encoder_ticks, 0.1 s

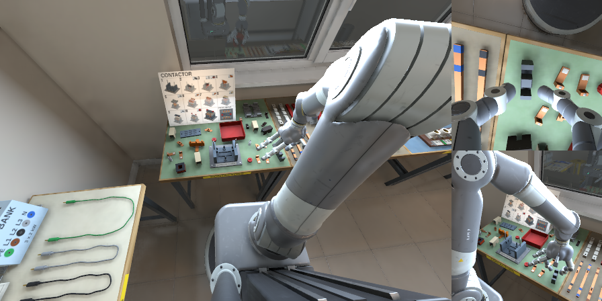R joints 23 10 -2 126 -12 52 -142, 429 -165 73, -1 2 -100, -22 98 2, 31, tips 0 -28 175, 30 124 158, 0 26 178, -30 124 158. Torso joints 645. Base. Head -3 56. Camera 11 152 703, 56 -3 -83, -6 -100 0
2312,2163,2031,3480,1908,2643,429,31,0,-28,175,30,124,158,0,26,178,-30,124,158,645,0,0,2048,2009,2683

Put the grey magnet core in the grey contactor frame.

2312,2180,2032,3489,1919,2611,438,30,0,-27,176,30,124,158,0,24,178,-30,124,158,645,0,0,2048,2009,2683
